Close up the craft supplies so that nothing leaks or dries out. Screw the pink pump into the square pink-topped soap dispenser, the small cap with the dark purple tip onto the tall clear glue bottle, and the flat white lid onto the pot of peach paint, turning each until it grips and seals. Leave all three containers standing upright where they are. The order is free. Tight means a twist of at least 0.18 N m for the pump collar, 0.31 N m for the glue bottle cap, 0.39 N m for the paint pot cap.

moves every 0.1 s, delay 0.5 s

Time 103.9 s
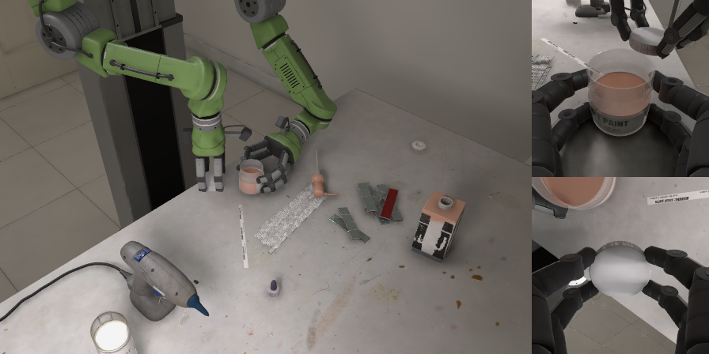C541 R472680462500600500502500400042t519471646i518529646m482529646r482470646e401606489 L494689470435527429426500568047t519531646i518468646m482466646r482534646e498610543

R506496504
R501498502
hold
hold
hold
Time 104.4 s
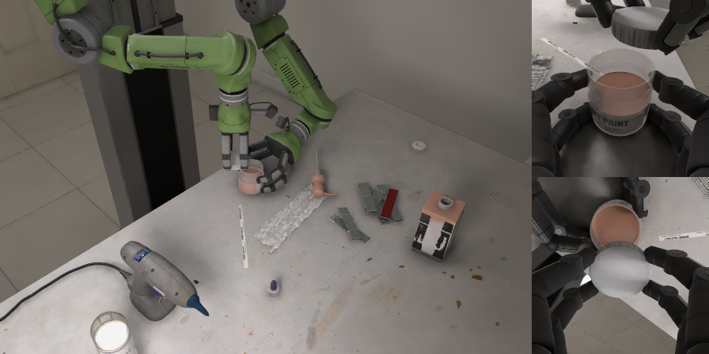C541 R486672469500600500502500400042t519471646i518529646m482529646r482470646e411606485 L494689470435527429426500568047t519531646i518468646m482466646r482534646e497610543

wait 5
R502501501
R504502501
R505502500
R505502500
R504502501
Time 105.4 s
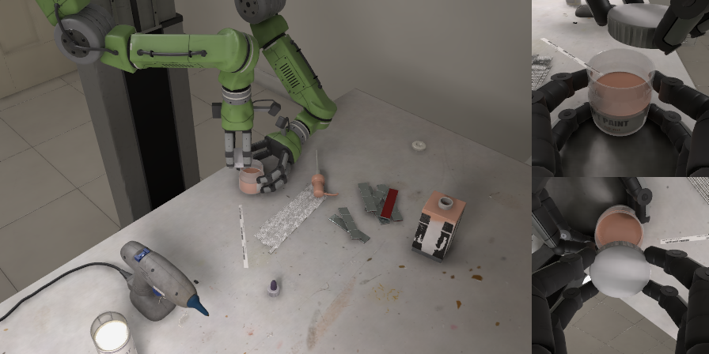C541 R487671469500600500502500400042t519471646i518529646m482529646r482470646e411606485 L494689470435527429426500568047t519531646i518468646m482466646r482534646e497610543

R504502501
R504501500
R504502500
R504502501
R504502501
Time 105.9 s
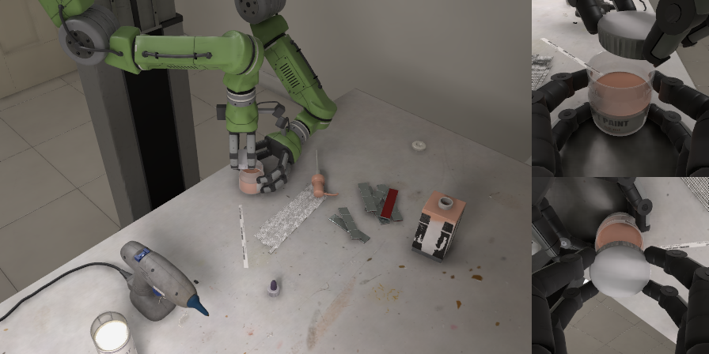C541 R489673470500600500502500400042t519471646i518529646m482529646r482470646e414607484 L494689470435527429426500568047t519531646i518468646m482466646r482534646e497610543

R504502501
R503503501
R501504500
R500504500i501469488m501470489r501533488
R500504500
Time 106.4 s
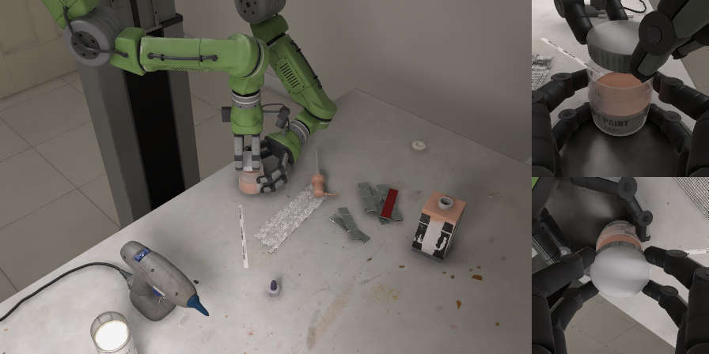C541 R492674470500600500502500400042t519471646i518529646m482529646r482470646e416607484 L494689470435527429426500568047t519531646i518468646m482466646r482534646e497610543

R500503501
R499502501
R499502500
R499503500
hold
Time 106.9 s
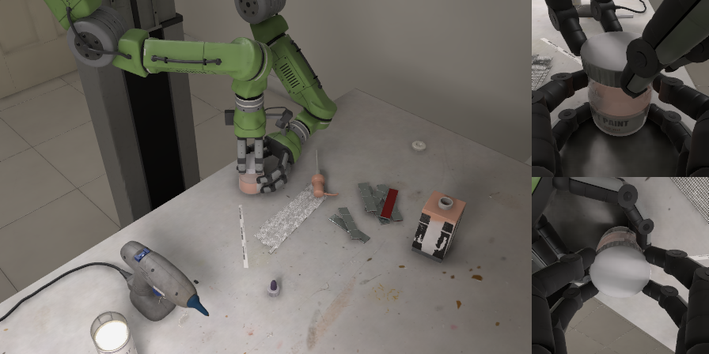C541 R493676470500600500502500400042t519471646i518529646m482529646r482470646e417607484 L494689471435527429426500568047t519531646i518468646m482466646r482534646e497610543

R499502501i501468489m501470490r501533488
R499502501i501468489m501470490r501533488
Ri501468489m501470490r501533488
Ri501468488m501470489r501533488
Ri501468488m501469489r501533488
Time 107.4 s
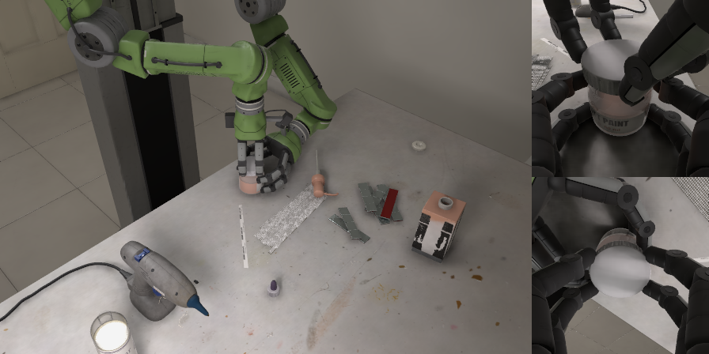C541 R493678470500600500502500400042t519471646i518529646m482529646r482470646e418607484 L494689471435527429426500568047t519531646i518468646m482466646r482534646e497610543

Ri501468488m501469489r501533488 L500499501500500500500
Ri501468488m501469489r501533488
Ri501468488m501470489r501533488
R499501500500507500500i501468488m501470489r501533488
R499502500500519500500i501468488m501470489r501533488
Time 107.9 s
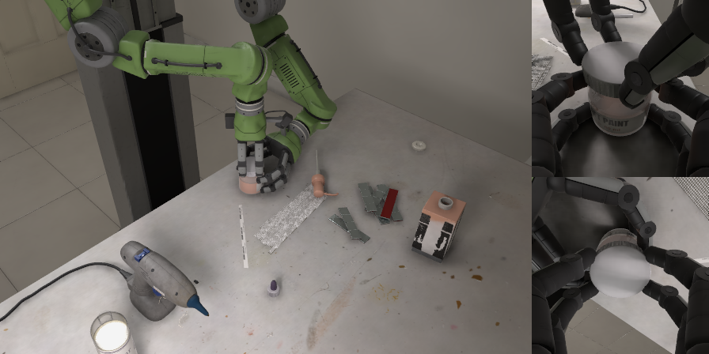C541 R493678470500600500502500400042t519471646i518529646m482529646r482470646e418607484 L494689471435527429426500568047t519531646i518468646m482466646r482534646e497610543

R499502500500532500500i501468488m501470489r501533488
R499502500500543500500i501468488m501470489r501532488
R499502500500550500500i501468488m501470489r501532488
R499502500500553500500i501468488m501470489r501533488
R499501500500554500500i501469489m501470490r501533488
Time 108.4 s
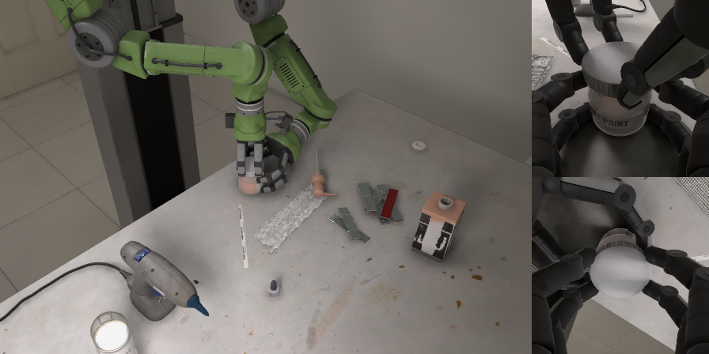C541 R493678470500600500494500400042t519471646i518529646m482529646r482470646e418607484 L494689471435528429426500568047t518531646i518468646m482466646r482534646e497610544

R499502500500554500500t499521493i501468489m501470490r501533488
R500502500500554500500i501468488m501470489r501533488
R499502500500554500500i501468488m502469489r501533488
R499502500500554500500i502468488m502469489r501532488
R499501500500554500500i502468488m502469489r501532488
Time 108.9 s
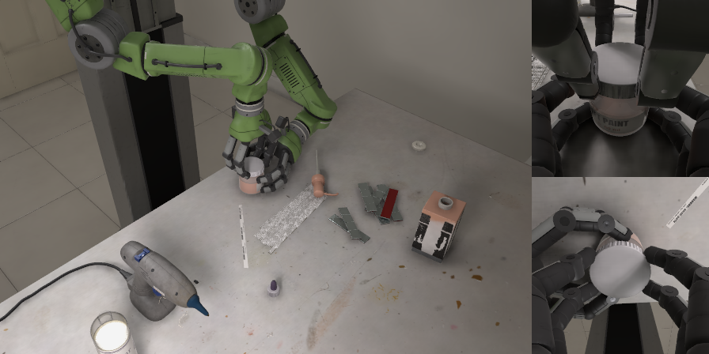C541 R493678470500600500415500447042t519471646i518529646m482529646r482470646e418608484 L494689471435528429426500568047t518531646i518468646m482466646r482534646e497610543

R499502500500554500500i502468488m502469489r502532488
R500502500500554500500i502469489m502469490r502533488
R499501500500554500500i502468488m502469489r502532488
R499502500500554500500i502468488m502469489r502532488
R499502500500554500500i502468488m502469489r502532488
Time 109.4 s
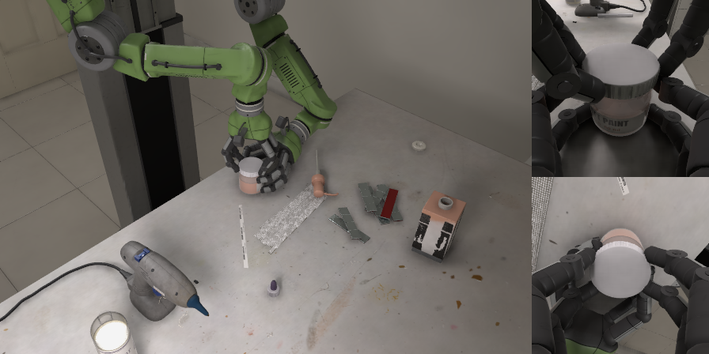C541 R493678470500600500406500533042t518471646i518529646m482529646r482470646e417609484 L494689471435528429426500568047t518531646i518468646m482466646r482534646e497610543

R499502500500554500500i502468489m502469489r502532488
R499502500500554500500i502468489m502469489r502532488
R500501500500554500500i502469489m502469489r502532488
R499501500500552500500i502469489m502469489r502532488
R499501500500549500500i502468488m502469489r502532488
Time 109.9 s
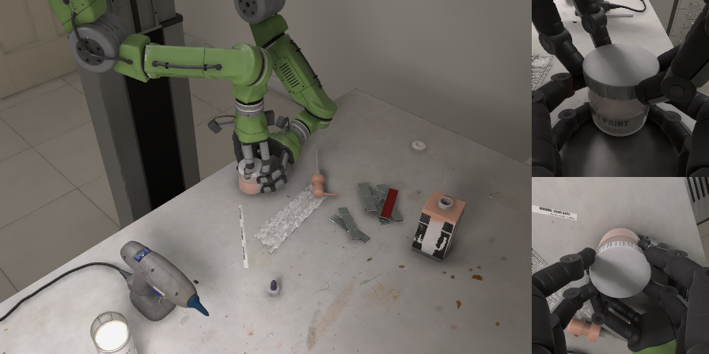C541 R493679470500600500478500597042t518471646i518529646m482529646r482470646e417610484 L494689471435528429426500568047t518531646i518468646m482466646r482534646e497610543

R499502500500543500500i502468488m502469489r502532488
R499502500500535500500i502468488m502469489r502532488
R499501500500528500500i502468489m502469489r502532488
R499502500500524500500i502468489m502469489r502532488
R499502500499522500500i502468488m502469489r502532488
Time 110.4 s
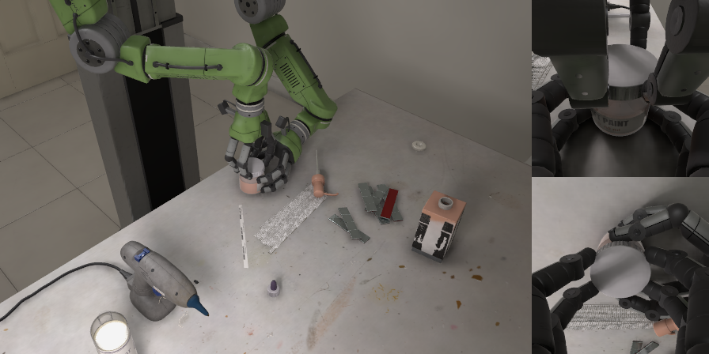C541 R493679470500600500568500573042t518471646i518530646m482529646r482470646e418611484 L494689471435528429426500568047t518531646i518468646m482466646r482534646e497610543

R499502500499521500500i502468488m502469489r502532488
R499502499500521500500i502469488m502469489r502532488
R499501499500522500500i502469489m502469489r501532488
R499502499500519499500i501469489m501469489r501532488
R499502500500514499500i501469489m501469489r501531489 Lt500482495m500535488
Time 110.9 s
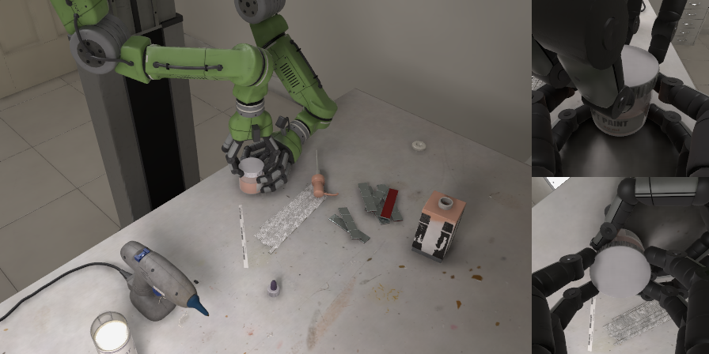C541 R493679470500600500597500524042t518471646i518529646m482529646r482471646e418611484 L494689471435528430427500568047t518531646i518468646m482466646r482533646e497610543

R499499500500500500500i501469489m501469489r501531489 L499499500500500500500
Ri501469489m501469489r501531489
Ri501468488m501469489r501532488
Ri501468488m501469489r501532488 L499500501
R499500501i501468488m501469489r501532488
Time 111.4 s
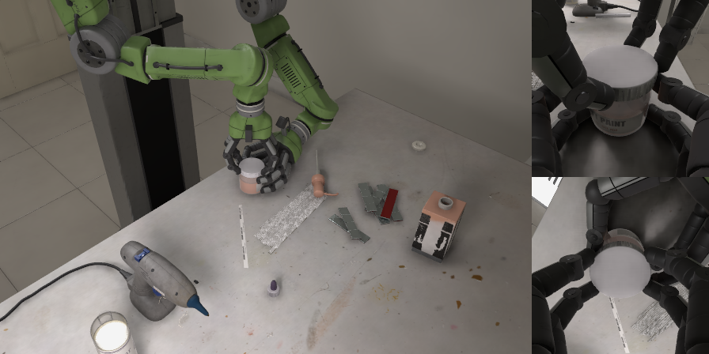C541 R493679470500600500600500492042t518471646i518529646m482529646r482471646e418611484 L494689471434528431428500569047t518530645i518467647m482466647r482533646e498610543

Rt500520493i501470489m501470489r501530489 Li500531489m500533489r500470491
Rt500510497i501485496m501485496r501515496 Lt500491498i500516496m500517496r500485497
Rt500499500i500500501m500500501r500500501 Lt500501500i500500501m500500501r500500501
Ri500501500m500501500r500499500 Li500499500m500499500r500501500
Rt500499500i500502500m500502500r500499500 Lt500501500i500499500m500499500r500501500
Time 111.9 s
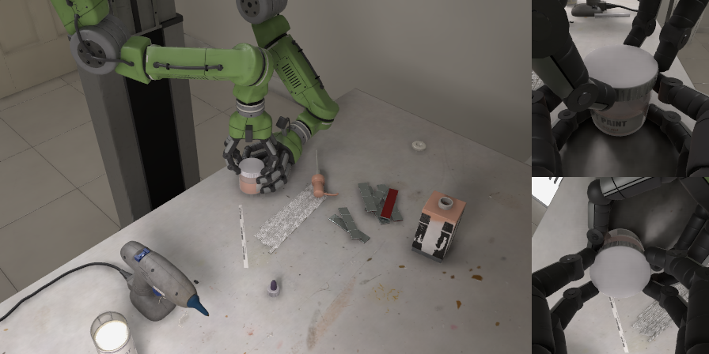C541 R493679470500600500600500495042t518471646i518529646m482529646r482471646e418611484 L494689471433528431428500570047t518530646i518467647m482466647r482533646e498610542

Rt500499500i500502500m500502500r500499500 Lt500501500i500499500m500499500r500501500
Rt500498500i500503500m500503500r500498500 Lt500503500i500497500m500497500r500502500
Rt500493500i500507500m500508500r500493500 Lt500510500i500491499m500491499r500509500
Rm500510500r500492500 Lt500512500i500487499m500489499r500512500
Rm500509500r500495500 Lt500509501i500488499m500492500r500508501
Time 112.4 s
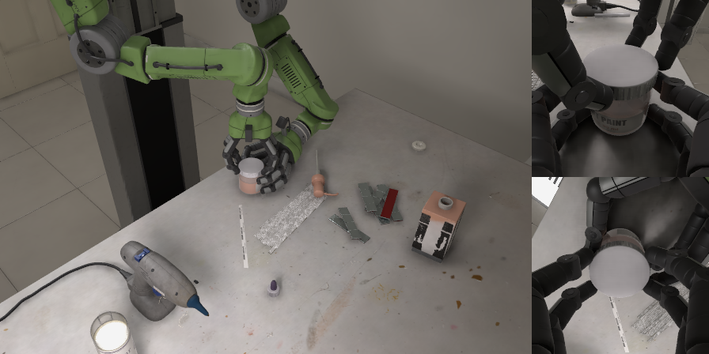C541 R493679470500600500600500494047t518468646i518531646m482531646r482468646e418611484 L494689471433528431428500569052t518533646i518465647m482464647r482535646e498610543

Rm500503500r500499500 Li500495500m500497500
Rm500499500 Li500501500
Lm500501500
R499493500500499500500 L502498503
R499484500500496500500 L506495508
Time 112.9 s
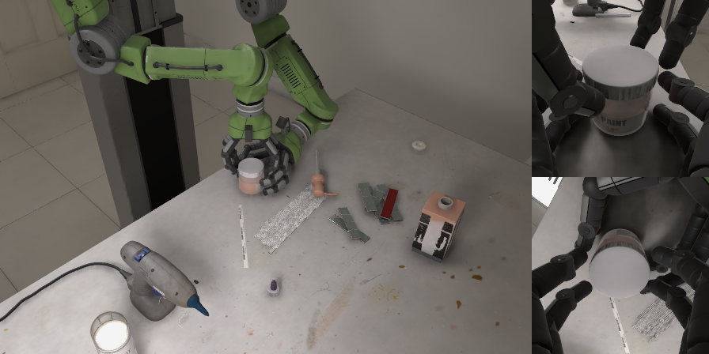C541 R493679470500600500600500494061t518461646i518538646m482540646r482461646e418611484 L494689471434528431428500569076t518545646i518453646m482454647r482546646e498610543

R503475499499489498500 L510493513
R508468497497479496500 L513491516
R515470493494469495500 L516489518
R523477490490460493500 L519487519502500499500
R528483488487455492500 L522484519505500498500
R529486487484453492500i500501500r500499500 L524481517508499498500
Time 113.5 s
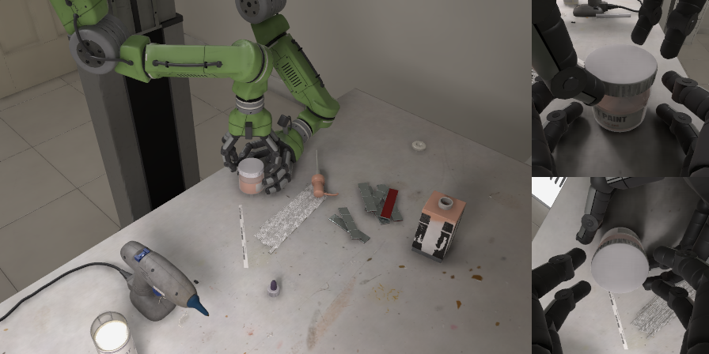C541 R493676470500600500600500497061t518461646i518539646m482540646r482461646e417611484 L495688472434528431428500569076t518546647i518454646m482453647r482546647e497610544

R529486486482453493500t500494500i500507500m500506500r500494500 L526478513512498497500t500495500i500506500m500506500r500495500
R528486486480455495500t500490500i500510500m500510500r500490500 L526475509517497495500t500489500i500512500m500512500r500489500
R528487487477455497500 L526473505520496494500t500489500i500512501m500512500r500489500
R528488487475456498500i500505500m500505500 L525473502520495494500i500506500m500506500r500493500
R529488487473457499500 L525473501520495493500t500493498i500510498m500510498r500490498
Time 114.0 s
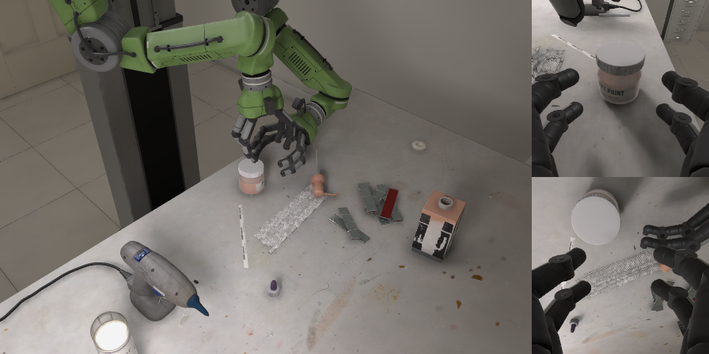C541 R503662465514599490583494556061t518461646i518539646m482539646r482461646e419610483 L505682482434531431427498569076t518546647i518454646m482454647r482546647e494610549

R529487486472459500500 L525474501520494493500t500497500i500503500m500503500r500497500
R529487486469461502500 L525474501520493493500t500495499i500507499m500507499r500493499
R528487486467462503500 L525474502520493492500t500488498i500516497m500516497r500483496
R528488487466463504500 L524475502519492492500t500500501i500499500m500499500r500501500
R528488486464465505500 L524474501519491491500t500504501r500506501
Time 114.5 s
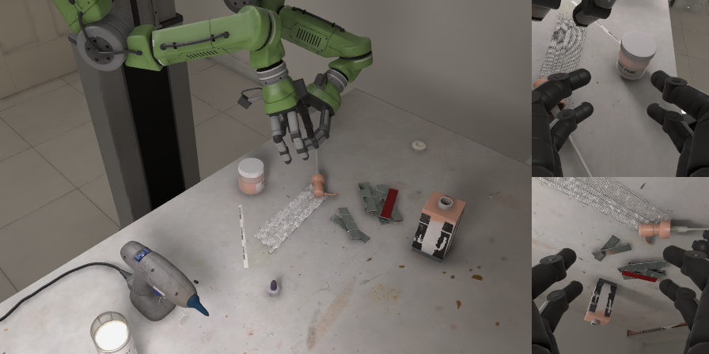C541 R521655457537590475511522597080t518451646i518548646m482549646r482452646e422609483 L520669487443557441422485560054t518535647i518465647m482465647r482536647e489608552

R528488486462468506500 L524474501519491490500i500491502m500491502r500509502
R529487486461470507500 L524475501518491490500
R529488486459472508500 L524476501517491490500
R529488486458474509500 L524475500517491489500
R528488486457477510500 L522477501515491489500
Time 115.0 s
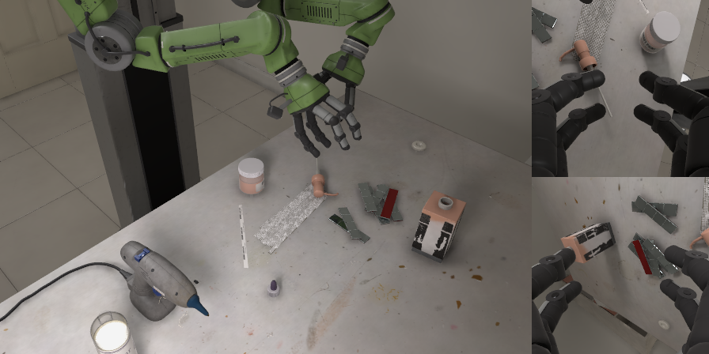C541 R538648449557573462448567552082t518451646i518549646m482549646r482451646e426609483 L535656489460583461412477542031t518525645i518478645m482478645r482522645e492603550

R527489486457480510500 L520479501513492490500
R524491488461483510500 L516483501511493491500
R521491490467487509500 L513485500509494492500
R515493493474491507500 L510488501507496494500
R510494495481494504500 L507491501505497495500
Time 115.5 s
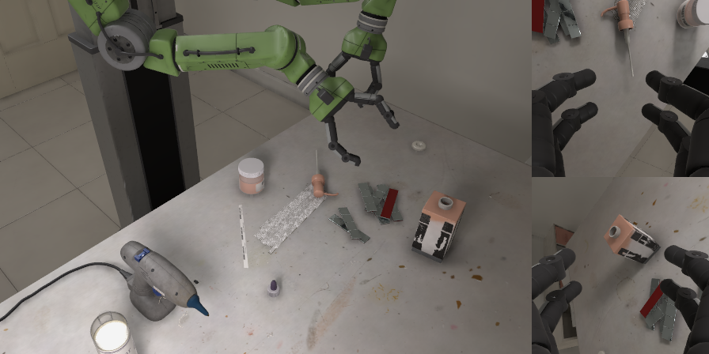C541 R555640441572550452432563463082t518451646i518549646m482549646r482451646e433608482 L549643490482598487403484519045t518531646i518469647m482469647r482531647e499595542

R505497497489497502500 L503495501503498497500
R501498499496499501500 L500497500
R499499500 L499498500501500499500
hold
L498500500500500500500
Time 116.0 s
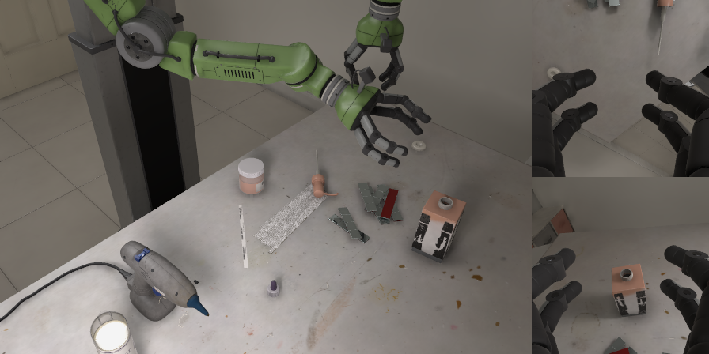C541 R568635435580529448443510418082t518451646i518549646m482549646r482451646e443605480 L559634491497600505400497504045t518531646i518469647m482469647r482531647e503590536

hold
hold
R499498499
hold
R498499500
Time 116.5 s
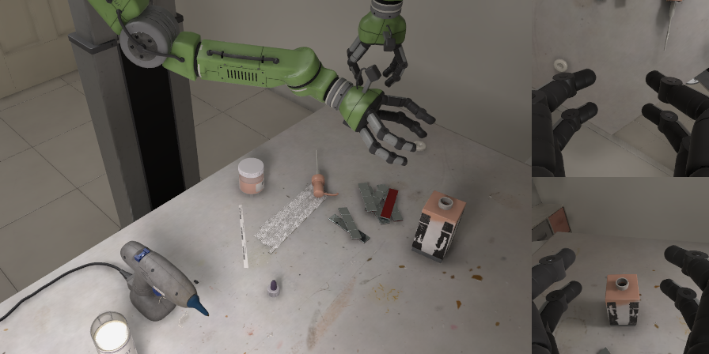C541 R570634434581526447445500416082t518451646i518549646m482549646r482451646e444605480 L560633491500600509400500502045t518531646i518469647m482469647r482531647e504589535

hold
hold
hold
R499503500e501504500 L499503500e500500500
R499509500e501510500 L499509500e500506500
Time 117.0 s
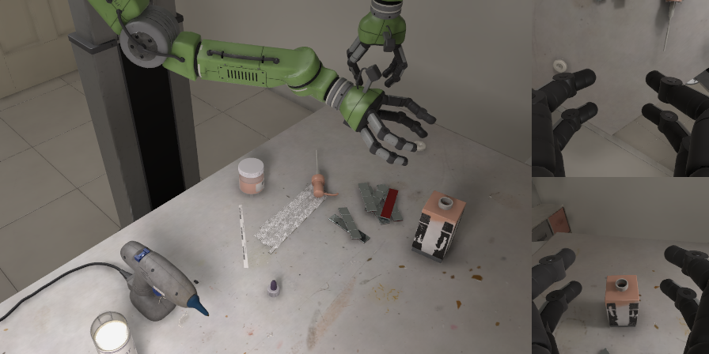C541 R570634434581526447445500416082t518451646i518549646m482549646r482451646e444605479 L560633491500600509400500502045t518531646i518469647m482469647r482531647e504589535

R499515500e501517500 L499515501e501515500
R499520500e501521500 L499520501e501521500
R499525500e501522500 L499525500e500525500
R499527500e502522500 L499527500e500526500
R499525501e501522500 L499525500e500524500
R498522501e501522500 L498522500e500522500
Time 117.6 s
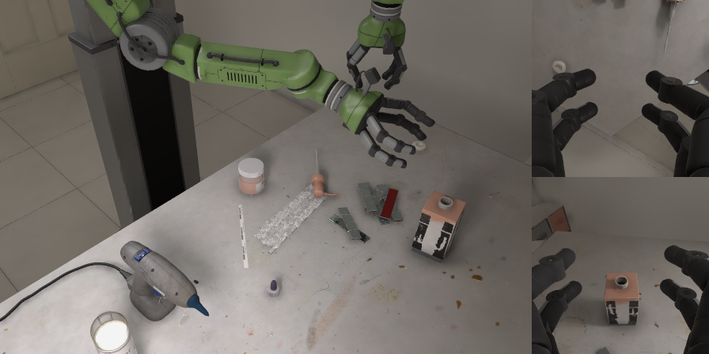C541 R570636434581526447445500416082t518451646i518549646m482549646r482451646e444607479 L560635491500600509400500502045t518531646i518469647m482469647r482531647e504590535

R498519500e500522500 L498520500e500522500
R499521500e501522500 L499520500e501522499
R499522500e501522500 L499522500e501523499
R499521500e501522500 L499521500e501522500
R499521500e501522500 L499521500e500522500
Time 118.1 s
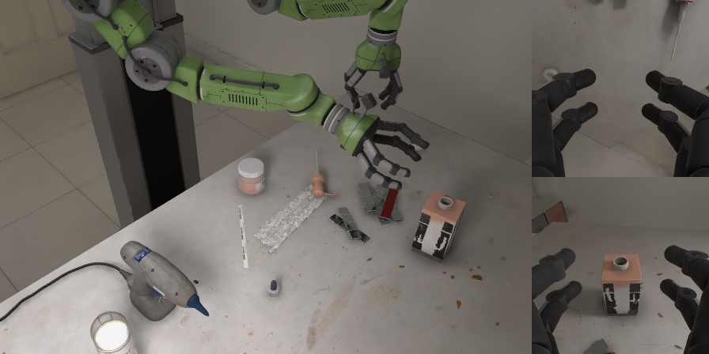C541 R570650434581526447445500416082t518451646i518549646m482549646r482451646e444619479 L560649491500600509400500502045t518531646i518469647m482469647r482531647e504603536

R499521500e501522500 L499521501e500522500
R499521501e501522500 L499521501e500522500
R499519500e500522500 L499519500e501521499
R498514500e499522500 L499514500e501519499
R498508500e499514500 L499507500
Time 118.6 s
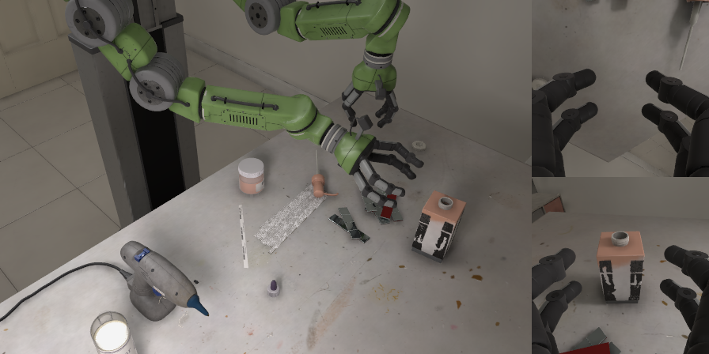C541 R570662434581526447445500416082t518451646i518549646m482549646r482451646e444631479 L560661491500600509400500502045t518531646i518469647m482469647r482531647e504615536

hold
L498500500
hold
hold
hold
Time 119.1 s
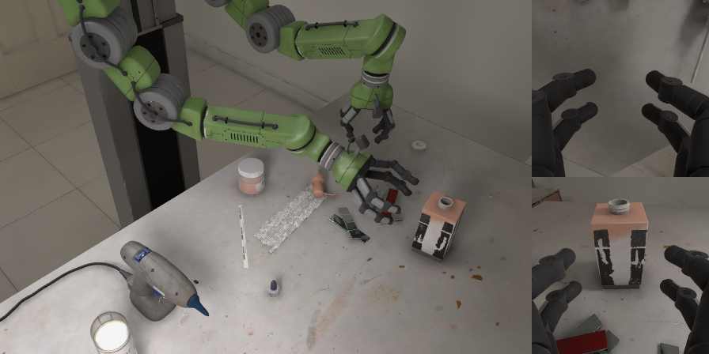C541 R570673434581526447445500416082t518451646i518549646m482549646r482451646e444644479 L560672491500600509400500502045t518531646i518469647m482469647r482531647e504627536

R506503496
R514507491
R521510486
R526512483500501500500
R525511483
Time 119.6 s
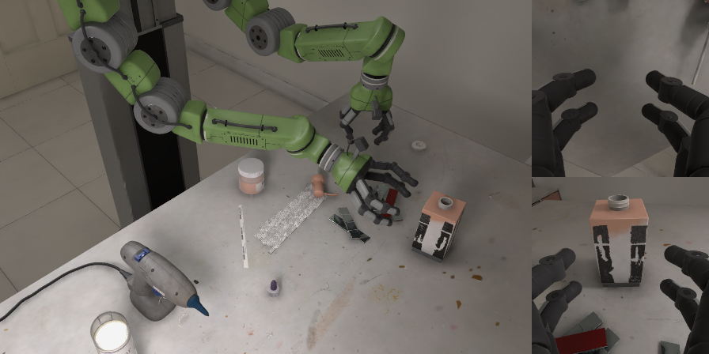C541 R570673434581526447445500416082t518451646i518549646m482549646r482451646e444645479 L560672491500600509400500502045t518531646i518469647m482469647r482531647e504627535

R521508486
R515506489
R510503493
R505501497
hold
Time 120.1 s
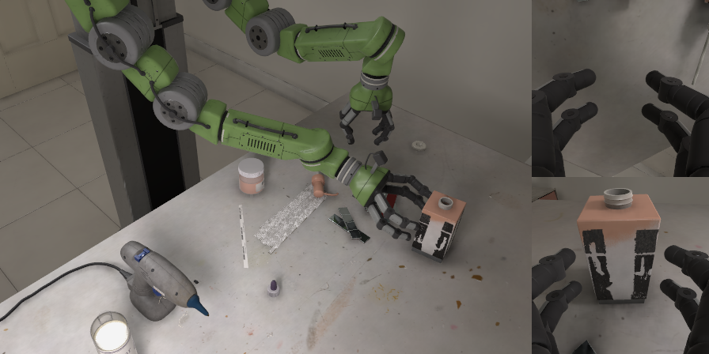C541 R581678427580525446444500417082t518451646i518549646m482549646r482451646e456640476 L560672491500600509400500502045t518531646i518469647m482469647r482531647e504627535

hold
R498498500t500505500i500497500m500496500r500503500
Rt500511500i500491500m500491500r500509500
Rt500513500i500488500m500487500r500512500
Rt500512500i500488500m500488500r500512500
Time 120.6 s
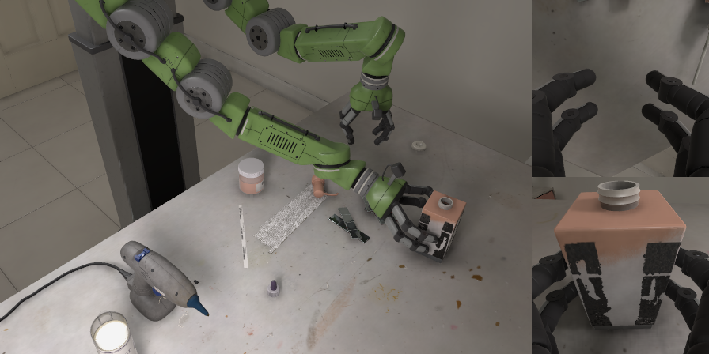C541 R587681423580525446444500417082t518451646i518549646m482549646r482451646e470630472 L560672491500600509400500502045t518531646i518469647m482469647r482531647e504627536

Rt500502500i500496500m500496500r500504500
Rt500511499i500484498m500483498r500515498
Rt500521496i500470493m500469493r500529493
Rt500526493i500463489m500463489r500536489
Rt500526493i500465489
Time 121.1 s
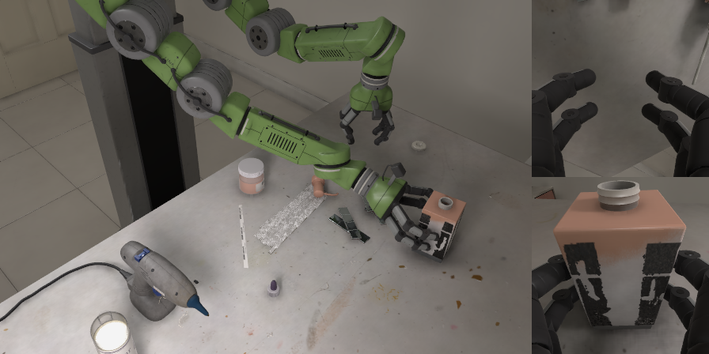C541 R587681423580526446444500417063t518461646i518540646m482540646r482460646e470630472 L560672491500600509400500502045t518531646i518469647m482469647r482531647e504627536

hold
Rr500534490
Ri500465490
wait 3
R498498500
hold
R498498500500500500500
hold
hold
R498491500 L494499496
R497484500 L489499491
R491481498 L485499486
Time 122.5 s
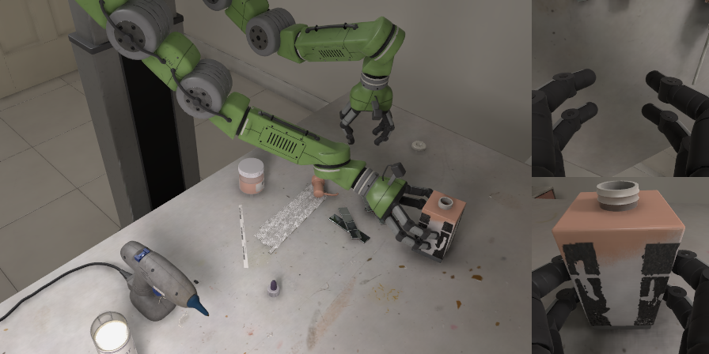C541 R587681423580526446444500417059t518463646i518538646m482538646r482463646e469630472 L560672491500600509400500502045t518531646i518469647m482469647r482531647e504627536

R483482494 L482499482
R473486490 L478499478
R465491487 L474499475
R459496485 L472499473
R456497485 L471499471
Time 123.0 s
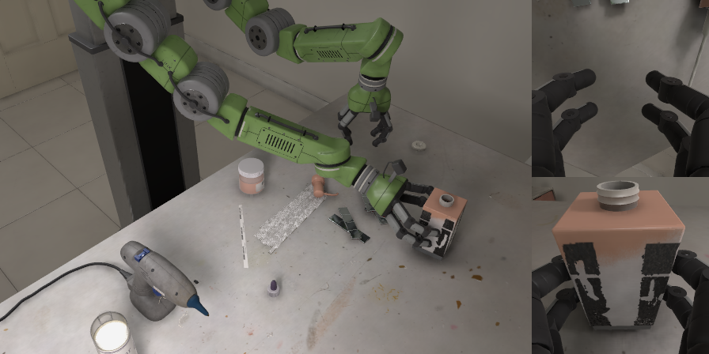C541 R587678423580526446444500417059t518463646i518538646m482538646r482463646e467632472 L558672489500600509400500502045t518531646i518469647m482469647r482531647e503627535

R454498489e459515506 L473500473
R453499495 L476500476499501500500
R453499504 L480499481
R455499512 L483499485e498500491
R457499515 L487499489e499502492
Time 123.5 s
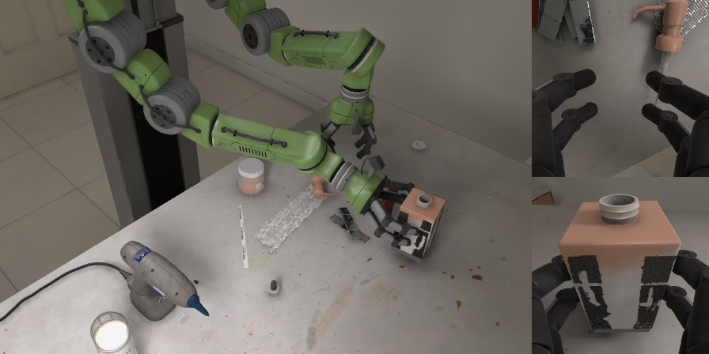C541 R572673417580526447445500417059t518463646i518538646m482538646r482463646e449641473 L546672476500600509400500502045t518531646i518469647m482469647r482531647e500625531

R461501515 L491499492500500500500
R468505513 L495499496
R475508511
R485512507
R493514503
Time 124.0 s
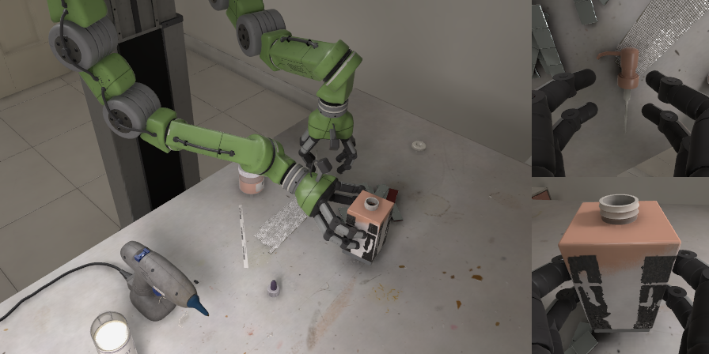C541 R547672417580526447445500417059t518463646i518538646m482538646r482463646e426647479 L534672464501600509400500503045t518531646i518469647m482469647r482531647e498624525

R498513501
R500510501
R500505501
hold
L500500500
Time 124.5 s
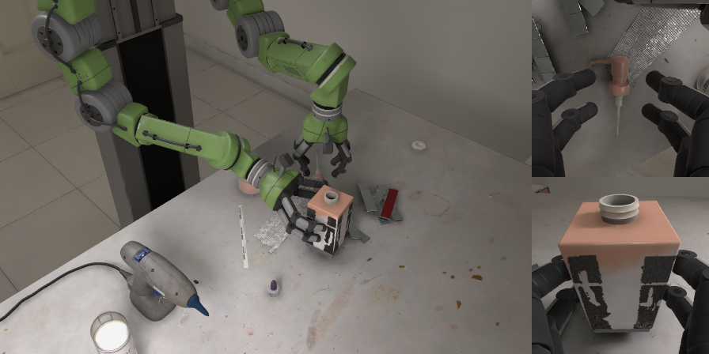C541 R531676423580526446444500417059t518463646i518538646m482538646r482463646e411648485 L532672461501600509400500503045t518531646i518469647m482469647r482531647e497624524

hold
L500501500
L500507500
L501515500
L501522500
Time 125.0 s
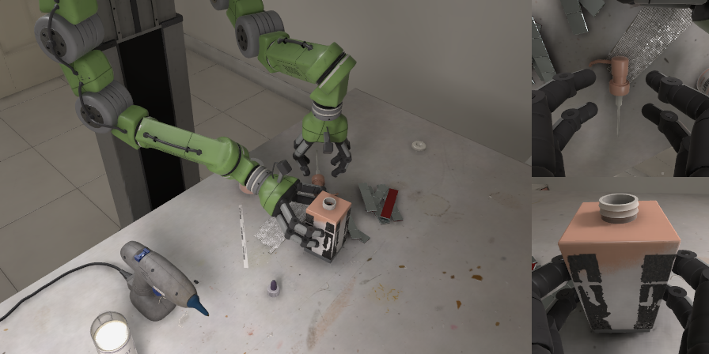C541 R531679423581525446445500417059t519463646i518538646m482538646r482463646e411649485 L532672462500600509400500503045t518531646i518469647m482469647r482531647e497624524

L501526500
L500525501
L500521501
L500516501
L500512500
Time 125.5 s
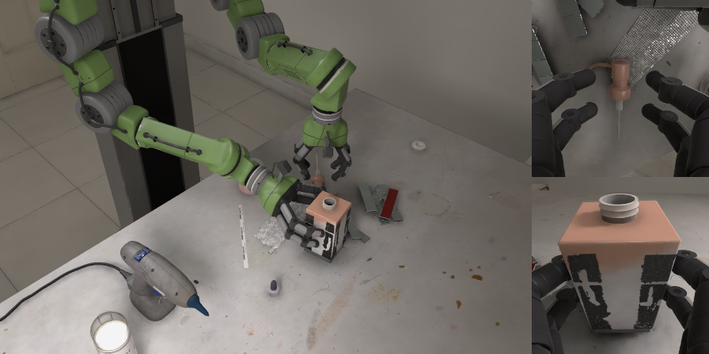C541 R531679422581525446445500417059t519463646i518538646m482538646r482463646e411649485 L532677461500600509400500503045t518531646i518469647m482469647r482531647e498627524

L500506500
hold
L499499501
Lt500498500i500503500m500503500r500497500
Lt500492500i500508500m500508500r500492500
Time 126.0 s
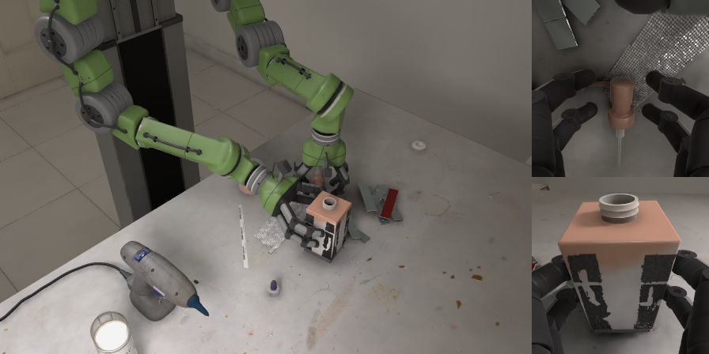C541 R531679422581525446445500417059t519463646i518538646m482538646r482463646e411649485 L533688461500600509400500503045t518531646i518469647m482469647r482531647e497630524

Lt500488500i500512500m500512500r500488500
Lt500488500i500512500m500512500r500488500
Lt500498499i500504499m500504499r500497499
Lt500490497i500515495m500515495r500485495
Lt500496500i500504500m500504500r500496500
